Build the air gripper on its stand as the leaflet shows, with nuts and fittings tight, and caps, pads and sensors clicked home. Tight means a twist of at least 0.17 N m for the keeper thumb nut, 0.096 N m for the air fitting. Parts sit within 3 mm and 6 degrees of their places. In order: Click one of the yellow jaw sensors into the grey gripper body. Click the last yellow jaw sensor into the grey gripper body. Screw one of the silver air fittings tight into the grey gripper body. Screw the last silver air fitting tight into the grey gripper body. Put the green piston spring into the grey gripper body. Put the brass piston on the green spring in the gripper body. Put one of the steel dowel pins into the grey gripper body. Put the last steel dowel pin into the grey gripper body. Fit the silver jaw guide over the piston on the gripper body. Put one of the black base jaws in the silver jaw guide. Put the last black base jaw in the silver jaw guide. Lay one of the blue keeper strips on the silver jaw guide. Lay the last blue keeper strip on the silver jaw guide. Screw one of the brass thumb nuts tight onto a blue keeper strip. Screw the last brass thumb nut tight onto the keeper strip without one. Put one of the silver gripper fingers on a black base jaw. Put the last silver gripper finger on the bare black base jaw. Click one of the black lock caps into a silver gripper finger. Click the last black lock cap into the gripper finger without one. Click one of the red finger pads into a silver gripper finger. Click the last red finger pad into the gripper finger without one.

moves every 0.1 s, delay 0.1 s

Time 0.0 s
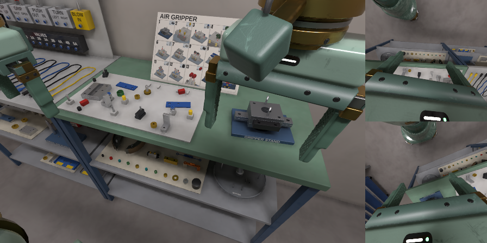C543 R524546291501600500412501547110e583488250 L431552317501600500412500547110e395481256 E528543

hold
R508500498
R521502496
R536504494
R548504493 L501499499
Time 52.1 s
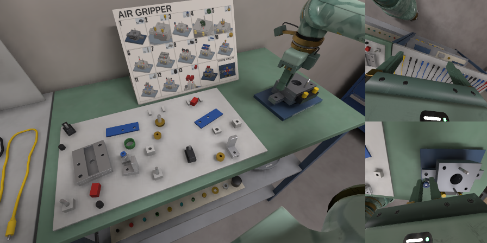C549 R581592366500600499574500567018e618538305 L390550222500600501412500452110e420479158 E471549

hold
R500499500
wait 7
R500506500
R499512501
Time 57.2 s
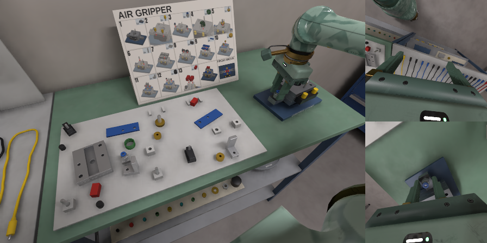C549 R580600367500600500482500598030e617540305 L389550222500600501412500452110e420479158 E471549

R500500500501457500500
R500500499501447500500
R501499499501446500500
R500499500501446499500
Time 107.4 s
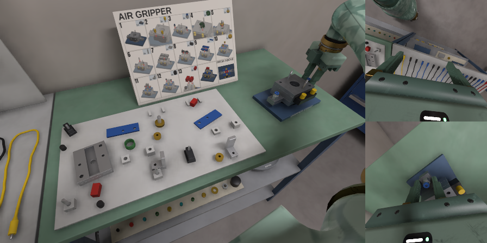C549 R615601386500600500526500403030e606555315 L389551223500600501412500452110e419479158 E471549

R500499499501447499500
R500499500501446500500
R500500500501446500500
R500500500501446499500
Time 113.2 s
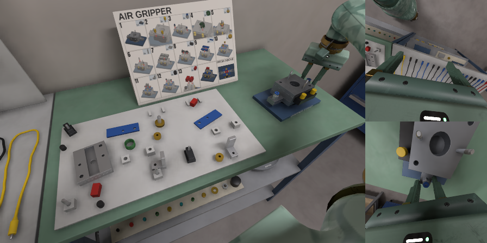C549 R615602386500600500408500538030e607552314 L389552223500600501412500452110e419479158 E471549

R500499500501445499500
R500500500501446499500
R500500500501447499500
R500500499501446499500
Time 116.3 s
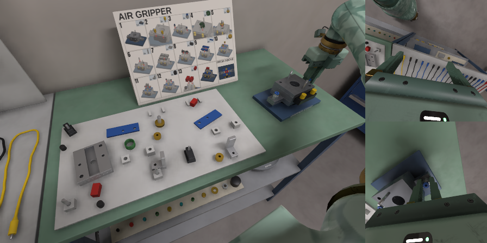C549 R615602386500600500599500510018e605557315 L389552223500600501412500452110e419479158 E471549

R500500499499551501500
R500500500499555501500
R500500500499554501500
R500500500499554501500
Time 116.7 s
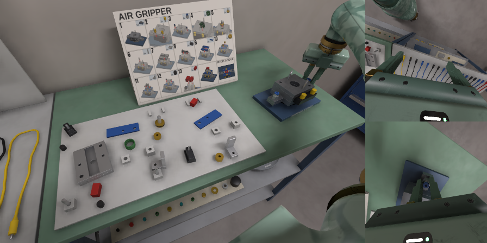C549 R615602386500600500578500438018e606556315 L389552223500600501412500452110e419479158 E471549

R500499500499554501500
R500499500499554501500
R500499500499554501500
R500499500499554501500
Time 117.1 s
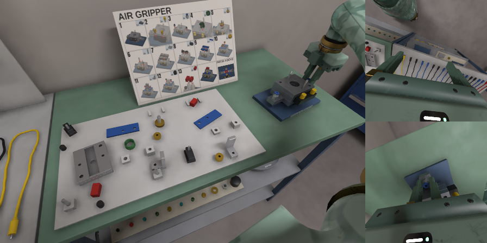C549 R615602386500600500499500400018e606555315 L389552223500600501412500452110e419479158 E471549

R500499500499554501500
R500499500499553500500
R500499500499553500500
R500499500499553501500
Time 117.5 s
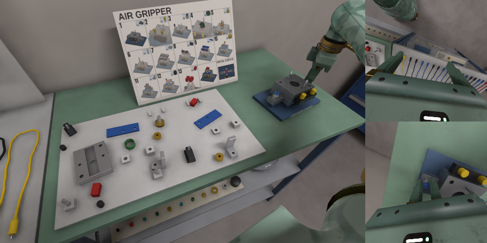C549 R615602386501600500436500423018e607553315 L389552223500600501412500452110e419479158 E471549

R500499500499554501500
R500499500499554501500
R500499501500554501500
R500499501500554501500
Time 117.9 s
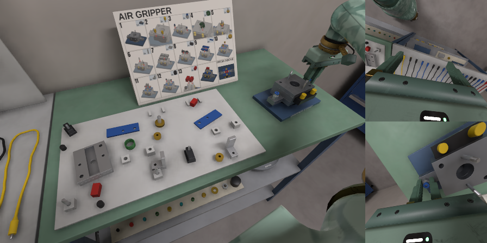C549 R615602386501600500400501493018e607552315 L389552223500600501412500452110e419479158 E471549

R500499501500554501500
R500499501500554501500
R500499501500554501500
R500499500500553501500
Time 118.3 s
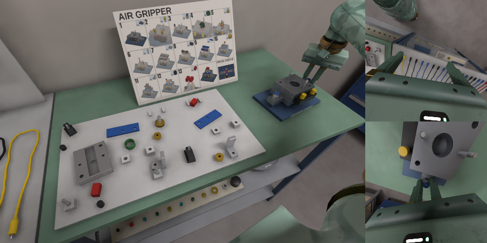C549 R615602386501600500426501567018e608551314 L389552223500600501412500452110e419479158 E471549

R501499500500554501500
R501499500499554502500
R500499500499554501500
R500499500500554500500
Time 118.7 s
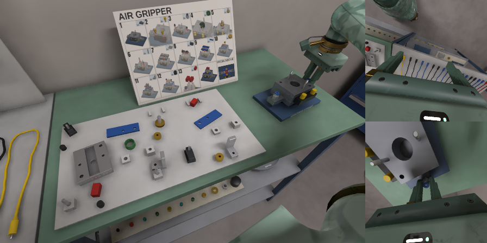C549 R615602386500600500496500600018e608551314 L389552223500600501412500452110e419479158 E471549

R500499500500542500500
R501499500500520500500
R501499500500505500512
hold
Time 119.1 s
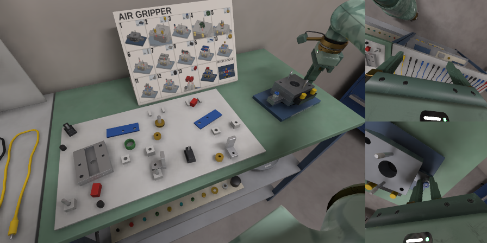C549 R615602386500600500534500594031e608550314 L389552223500600501412500452110e419479158 E471549

hold
R499500500500500500500
R499500500500488500500
R500500500501467500500
R500500499501451500500
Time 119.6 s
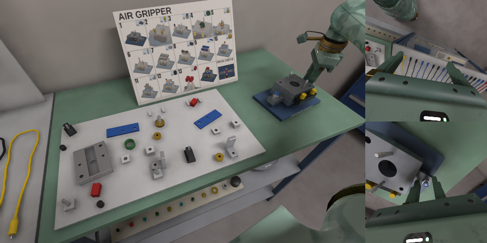C549 R615602386500600500513500599030e608550314 L389552223500600501412500452110e419479158 E471549

R500499499501446499500
R500499500501446499500
R500500500501446499500
R501500500501446499500
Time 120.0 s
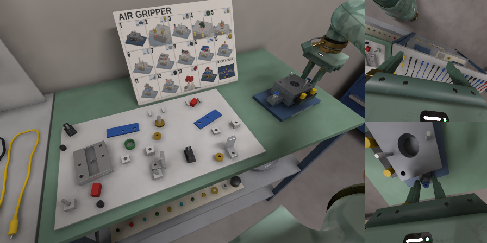C549 R615602386500600500445500584030e608551314 L389552223500600501412500452110e419479158 E471549

R501500499500446499500
R500500499500446499500
R500499500501446500500
R500499500501446500500
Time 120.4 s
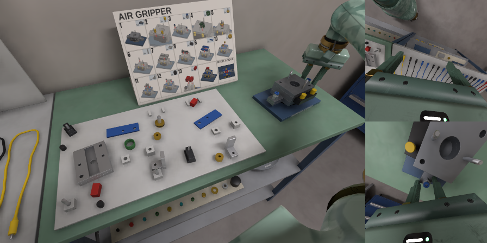C549 R615602386500600500400500508030e607552315 L389552223500600501412500452110e419479158 E471549

R500500499501446499500
R500500499501446499500
R500499500501446499500
R500500500501446499500
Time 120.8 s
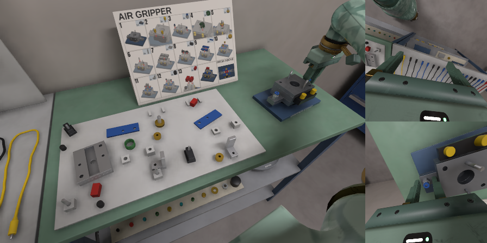C549 R615602386500600500419500442030e607554315 L389552223500600501412500452110e419479158 E471549

R500500500501446499500
R500499500501446499500
R500499500501446499500
R500500500501446499500
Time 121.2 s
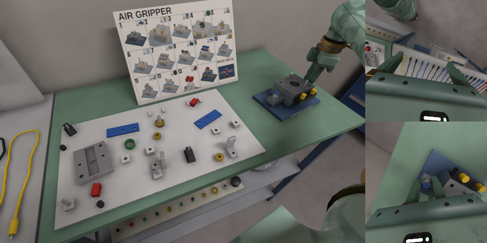C549 R615602386500600500485500401030e606555315 L389552223500600501412500452110e419479158 E471549

R500500499501446500500
R500500499501445500500
R500499500501445499500
R500499500501446499500
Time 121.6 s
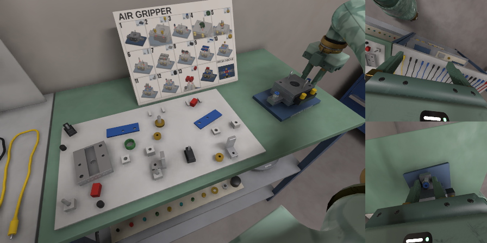C549 R615602386500600500562500421030e605556315 L389552223500600501412500452110e419479158 E471549

R500500500501446499500
R500500500501446499500
R500499500501446500500
R500500499501458500500
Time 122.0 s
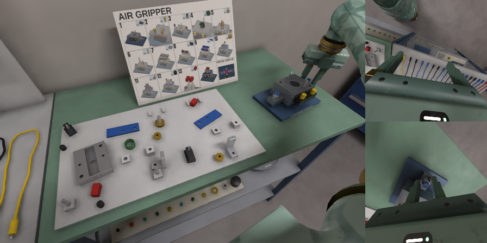C549 R615602386500600500599500490030e605557316 L389552223500600501412500452110e419479158 E471549

R500500499501479500500
hold
R501499500
hold
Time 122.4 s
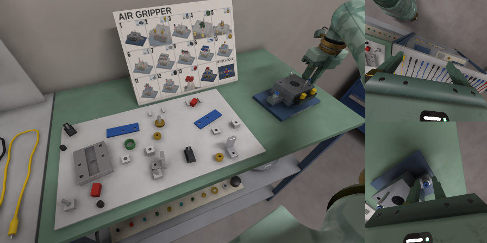C549 R615602386500600500598500518030e605557315 L389552223500600501412500452110e419479158 E471549

hold
hold
R500500500500500500470
hold
hold
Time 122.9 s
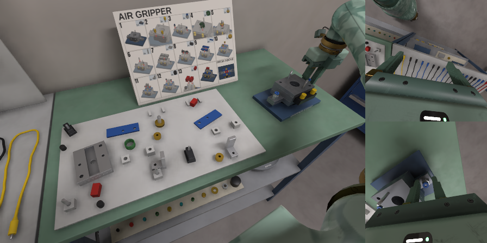C549 R615602386500600500598500518019e605557315 L389552223500600501412500452110e419479158 E471549

hold
R500499500499513500500
R500499500499537500500
R500499500499553500500
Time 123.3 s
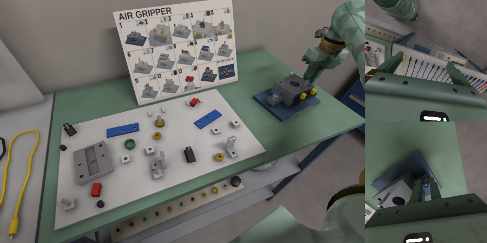C549 R615602386500600500600500504018e605557316 L389552223500600501412500452110e419479158 E471549

R500499500499556500500
R500499500499553501500
R500499500500553501500
R500499500500554500500
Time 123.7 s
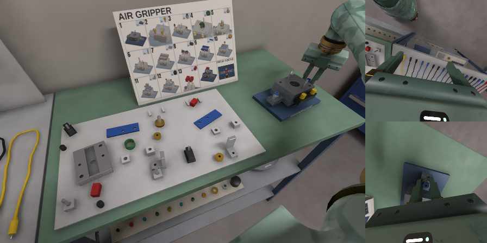C549 R615602386500600500571500430018e605556315 L389552223500600501412500452110e419479158 E471549

R500499500499553501500
R500499500499553501500
R500499500499553500500
R500499500499554500500
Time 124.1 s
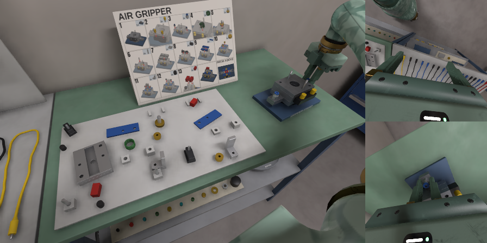C549 R615602386500600500500500400018e606555315 L389552223500600501412500452110e419479158 E471549

R500499500499553501500
R500499500499553501500
R500499500499553501500
R500499500500553501500
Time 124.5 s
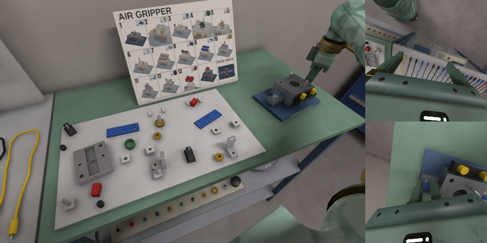C549 R615602386500600500429500429018e607554315 L389552223500600501412500452110e419479158 E471549

R500499500500554501500
R500499500499553501500
R500499500499553501500
R500499501499554501500
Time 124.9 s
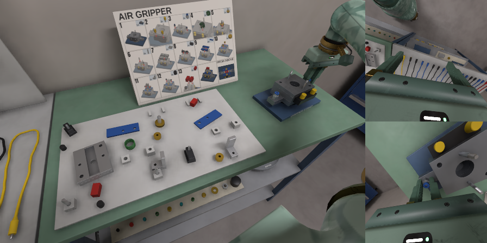C549 R615602386501600500400501500018e607553314 L389552223500600501412500452110e419479158 E471549

R500499501500554501500
R500499501500553501500
R500499500500553501500
R500499500500554501500
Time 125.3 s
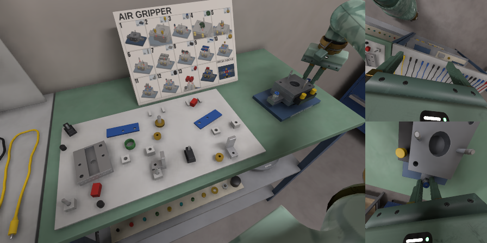C549 R615602386500600500430500572019e608552314 L389551223500600501412500452110e419479158 E471549

R500499500499553501500
R500499500499541501500
R500499500500521500500
R500499500501506500514
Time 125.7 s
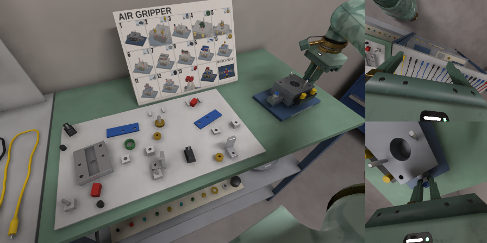C549 R615602386500600499489501599017e608551314 L389552223500600501412500452110e419479158 E471549

hold
hold
hold
hold
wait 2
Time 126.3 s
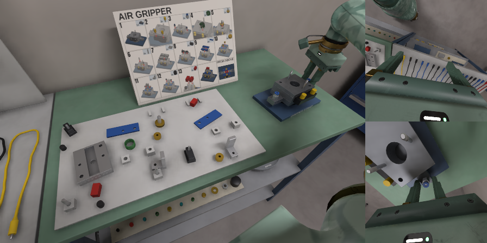C549 R615602386500600500490500600030e608551314 L389552223500600501412500452110e419479158 E471549

hold
R500487500
R500474499
R498465498500499500500
R493462496500497500500
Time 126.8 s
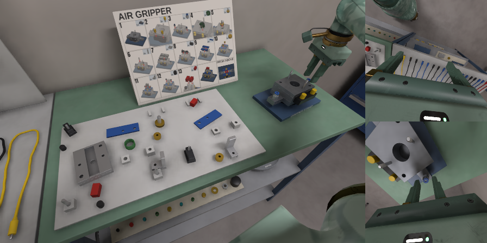C549 R615591386500600501489499599030e608548314 L389552223500600501412500452110e419479158 E471549

R482464492499492500500
R470471488499486500514
R459484484500482500500
R452496480500478500500
